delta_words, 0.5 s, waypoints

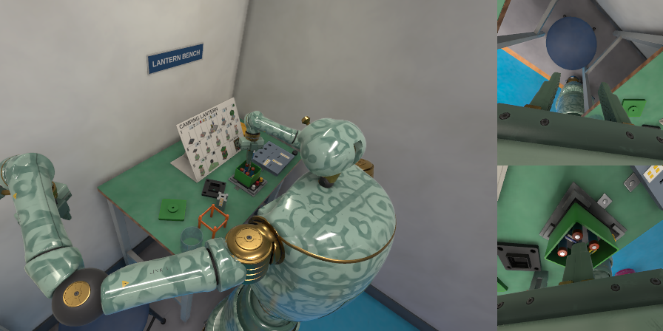R 168 816 910, 8 97 -24, 96 0 29, 0. L -382 669 374, 0 100 0, 13 0 99, 58. Base. Camera 923, 14 67 73, 98 -20 0

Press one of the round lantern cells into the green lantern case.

R left 1 down 13 tipnear 1 L right 0 B500500500
